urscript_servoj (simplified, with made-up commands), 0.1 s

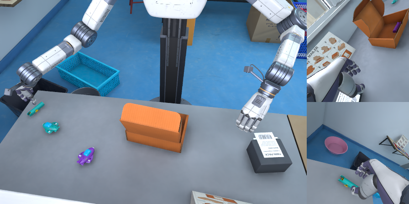R joints 20 34 8 63 -8 -91 90, 457 -644 836, 0 1 -100, -36 -93 -1, 38, tips 15 21 124, 21 73 126, 4 74 125, -13 73 122, -27 76 109. L joints 14 59 -28 101 70 -50 -18, 504 327 896, 0 0 -100, -80 61 0, 37, tips 15 -21 124, 21 -73 125, 4 -73 125, -13 -73 122, -27 -76 109. Torso joints 798. Base. Camera 1093 57 1608, -67 -11 -74, -14 99 -1
right: servoj([0.3495, 0.5999, 0.1403, 1.1061, -0.1387, -1.5932, 1.5652])
right: rq_move(155)
right: set_thumb([0.015, 0.021, 0.124])
right: set_index([0.021, 0.073, 0.126])
right: set_middle([0.004, 0.074, 0.125])
right: set_ring([-0.013, 0.073, 0.122])
right: set_little([-0.027, 0.076, 0.109])
left: servoj([0.2395, 1.0352, -0.4816, 1.7598, 1.2142, -0.8653, -0.3219])
left: rq_move(157)
left: set_thumb([0.015, -0.021, 0.124])
left: set_index([0.021, -0.073, 0.125])
left: set_middle([0.004, -0.073, 0.125])
left: set_ring([-0.013, -0.073, 0.122])
left: set_little([-0.027, -0.076, 0.109])
set_torso([0.798])
set_base([0.000, 0.000, 0.0000])

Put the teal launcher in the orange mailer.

right: servoj([0.3518, 0.5922, 0.1318, 1.0845, -0.1490, -1.5691, 1.5764])
right: rq_move(156)
left: rq_move(158)
left: set_thumb([0.015, -0.022, 0.124])
left: set_ring([-0.012, -0.073, 0.122])
left: set_little([-0.027, -0.075, 0.109])
